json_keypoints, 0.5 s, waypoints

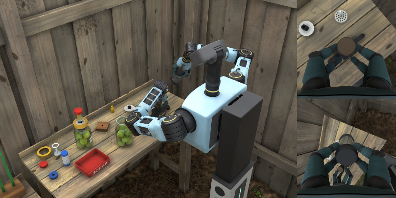R 496 -317 247, 44 -9 -89, -85 -35 -39, 30, tips 19 -23 130, 19 23 130, -19 23 130, -19 -23 130. L 506 -137 110, 38 -33 -86, -65 -76 0, 30, tips 19 23 131, 19 -23 131, -19 -19 130, -19 19 130. Base. Camera -592 1031 1278, 58 -57 -58, -72 -70 -3
{"right": {"points": [443.7, -307.3, 354.1, 517.8, -308.7, 256.4, 475.0, -326.3, 237.1], "thumb": [19.3, -23.0, 130.4], "index": [18.6, 23.3, 130.5], "middle": [-18.6, 23.3, 130.5], "ring": [-18.6, -23.0, 130.4]}, "left": {"points": [460.1, -97.7, 214.0, 489.5, -155.8, 110.2, 522.1, -118.0, 110.2], "thumb": [18.6, 22.7, 130.9], "index": [18.6, -23.4, 131.2], "middle": [-18.6, -19.2, 130.2], "ring": [-18.6, 18.9, 130.2]}, "base": [0.0, 0.0, 0.000]}

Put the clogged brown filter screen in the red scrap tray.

{"right": {"points": [443.6, -307.2, 354.3, 511.5, -311.2, 253.8, 481.2, -323.6, 240.1], "thumb": [18.3, 1.7, 120.4], "index": [20.6, -13.5, 111.0], "middle": [-16.6, -13.7, 110.4], "ring": [-16.6, 13.0, 110.4]}, "left": {"points": [459.7, -92.6, 277.1, 494.8, -144.0, 173.1, 516.5, -118.4, 173.2], "thumb": [18.6, 10.8, 127.5], "index": [18.6, -4.5, 125.7], "middle": [-18.6, -6.1, 126.6], "ring": [-18.6, 6.4, 126.5]}, "base": [-0.2, 0.2, 0.000]}
